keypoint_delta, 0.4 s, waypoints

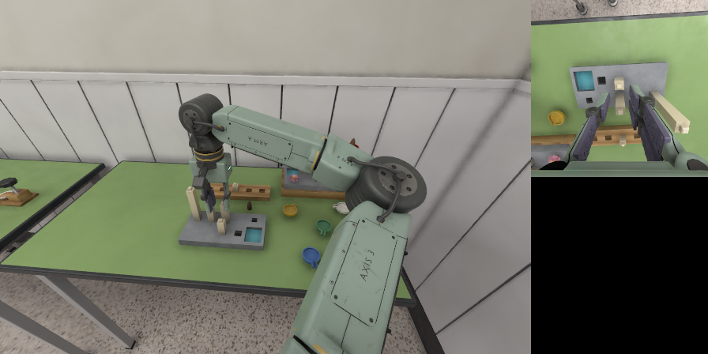R -128 393 413, 0 100 0, -99 0 14, 31. Base. Camera 530, 0 59 81, 100 0 0

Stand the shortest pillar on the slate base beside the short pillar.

R504454555493500479509500522
